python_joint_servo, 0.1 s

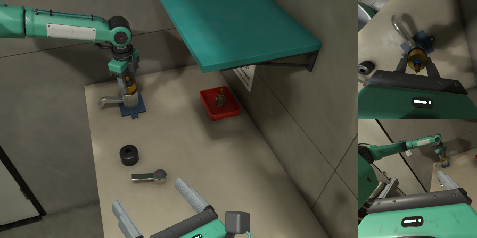R joints 13 33 -19 124 -71 62 -35, 427 -66 331, -5 100 -7, 94 2 -33, 110. L joints 63 58 -79 76 79 -75 -41, 626 487 97, 0 0 -100, 86 51 0, 48. Torso joints 796. Base. Camera 330 -305 773, 37 59 -72, 84 -55 -1
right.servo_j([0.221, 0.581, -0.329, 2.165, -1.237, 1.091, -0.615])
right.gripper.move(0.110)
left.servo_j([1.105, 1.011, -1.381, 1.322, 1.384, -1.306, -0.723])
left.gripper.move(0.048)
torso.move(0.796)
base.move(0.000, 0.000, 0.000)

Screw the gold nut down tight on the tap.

right.servo_j([0.223, 0.581, -0.329, 2.166, -1.238, 1.090, -0.613])
left.servo_j([1.132, 1.011, -1.423, 1.323, 1.392, -1.302, -1.204])
left.gripper.move(0.038)
